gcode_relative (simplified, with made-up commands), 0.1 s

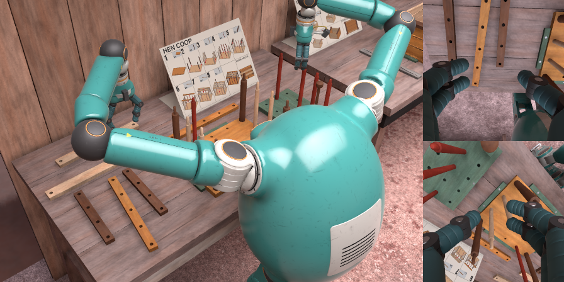R 369 -299 337, -1 2 -100, -78 62 2, 29, tips 0 -23 146, 12 23 147, -12 22 147. L 415 343 324, 0 1 -100, 9 -100 -1, 56, tips 0 37 146, 12 -36 147, -12 -36 147. Base. Camera -633 702 1179, 64 -41 -65, -54 -84 -1

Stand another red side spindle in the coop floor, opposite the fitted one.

T1 G91 G1 X-7.8 Y-23.1 Z-0.1
T2 G91 G1 X0.0 Y0.0 Z0.0 A0.0 B0.0 C0.0 S55.4
